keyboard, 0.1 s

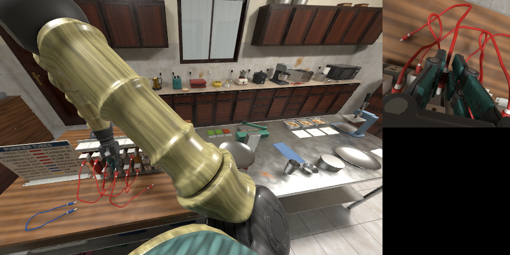R -425 604 451, 3 98 -20, -99 0 -16, 13. Base. Head -54 36. Camera 845, 0 59 80, 100 0 0

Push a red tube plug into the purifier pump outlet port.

> d1 x13
